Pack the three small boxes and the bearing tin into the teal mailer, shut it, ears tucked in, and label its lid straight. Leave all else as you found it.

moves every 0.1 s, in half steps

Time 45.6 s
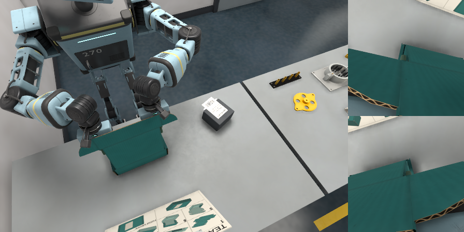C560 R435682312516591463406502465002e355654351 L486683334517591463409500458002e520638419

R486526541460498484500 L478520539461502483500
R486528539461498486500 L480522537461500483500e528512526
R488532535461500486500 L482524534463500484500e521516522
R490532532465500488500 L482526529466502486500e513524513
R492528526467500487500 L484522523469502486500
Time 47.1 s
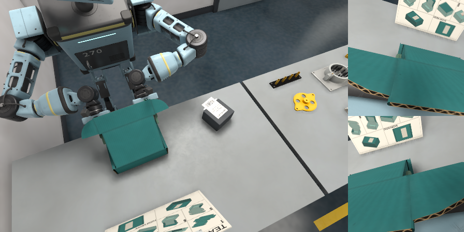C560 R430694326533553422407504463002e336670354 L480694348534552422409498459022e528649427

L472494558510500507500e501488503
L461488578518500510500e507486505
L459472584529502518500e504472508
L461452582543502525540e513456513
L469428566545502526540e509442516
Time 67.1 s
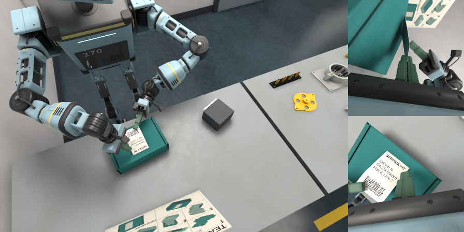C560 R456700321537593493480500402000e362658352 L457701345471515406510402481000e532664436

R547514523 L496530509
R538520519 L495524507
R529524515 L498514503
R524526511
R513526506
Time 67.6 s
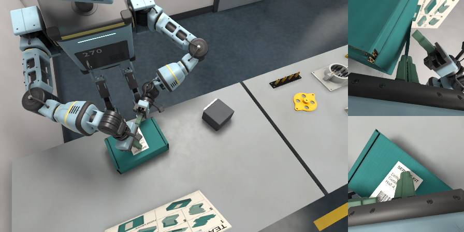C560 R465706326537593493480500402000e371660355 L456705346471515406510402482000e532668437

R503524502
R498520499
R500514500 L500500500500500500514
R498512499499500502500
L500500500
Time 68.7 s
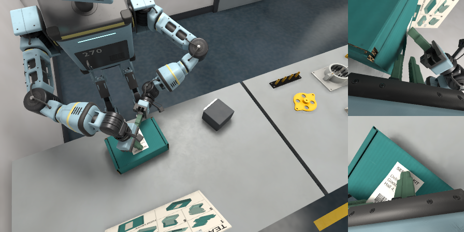C560 R465708326537593492480499402000e372662355 L456705346471515406510402482014e532668437

L497500508
L492500519e503496502
L490498532e507494507
R500510500 L492494543
R500502500 L506490551
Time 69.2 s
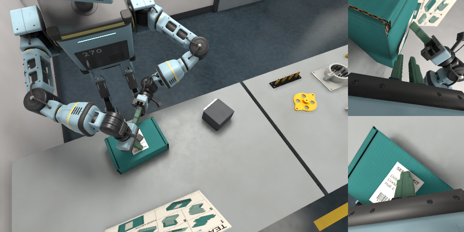C560 R465708326537593492480499402000e372662355 L454704353471515405510402482014e533667439

R499492502 L521486554
R493484514 L539478553
R484478528 L551468552498500499540e539468573
R478488536 L559462548498500499540e540458583
R480504537 L563460543500502500540e533460593
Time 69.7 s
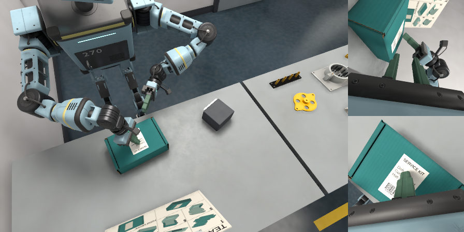C560 R461705332536593492480499402000e367661353 L467696369471515405510402482037e543661457

R489516524 L563462539500502500540e526464596
R496520509 L559464534500500500540e518470590
R501518503 L550472527500500500540e509476574
R500514500 L537478520500500500537
L524488511
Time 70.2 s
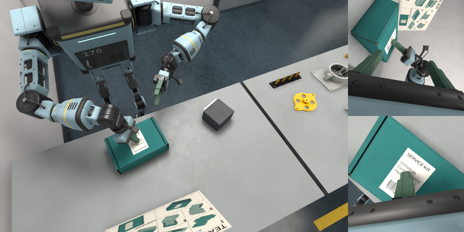C560 R460708334537593492480499402000e365663353 L481688377471515406510402482109e547653480

L514496505
R498502499
R499492502 L503500499
R491484516
R484480530
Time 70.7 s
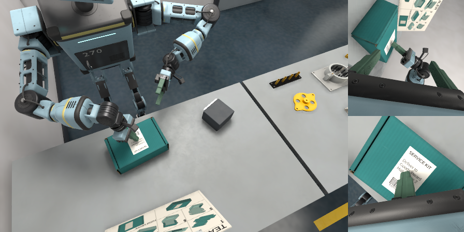C560 R459706336536593492480499402000e364662353 L482687377471515406510402482110e547653482

R480492537
R482504534
R488514521
R494516508
R499518502
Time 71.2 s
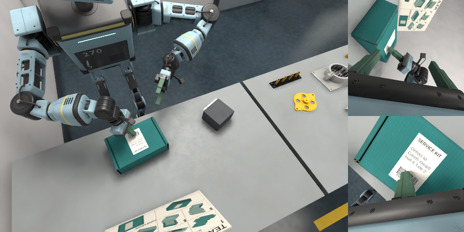C560 R455708342536593492480499402000e359663352 L482687377471515406510402482110e547653482

R500516500
hold
R500508500
R500492500
R498472499502500501540
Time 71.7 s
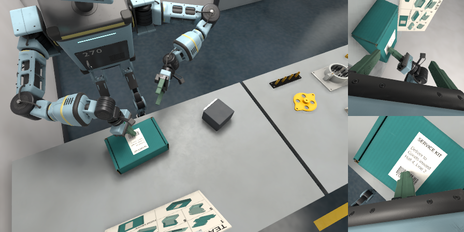C560 R455707342536593492480500402000e359664352 L482688377471515406510402482110e547653482

R491450496501500498540
R475442490500500500540
R455446484500500500540
R440450478500500500540
R431454477502500501540
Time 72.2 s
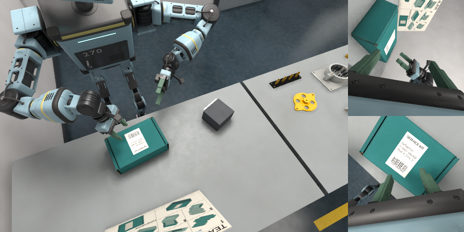C560 R444693338536593492480500402067e350657351 L482687377471515406510402482110e547653482

R431456477500500500540
R434458476500500500536
R437460479e446476501
R451468483
R466478489
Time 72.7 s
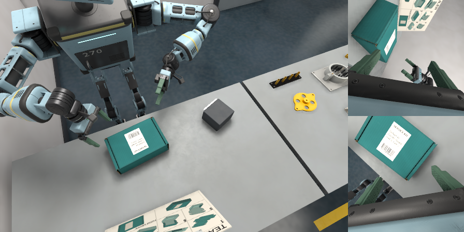C560 R429683333536593492480499402110e335652351 L482687377471515406510402482110e547653482

R485488494
hold
hold
hold
hold
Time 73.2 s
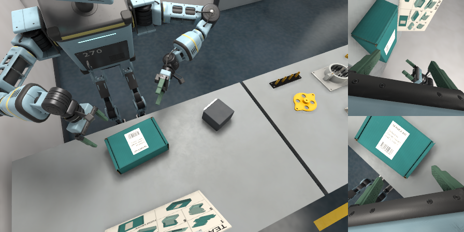C560 R427681332536593492480500402110e334651351 L482687377471515406510402482110e547653482

hold
hold
hold
hold
hold
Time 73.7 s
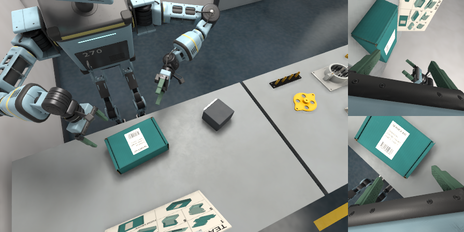C560 R427681332536593492480500402110e334651351 L482687377471515406510402482110e547653482

done
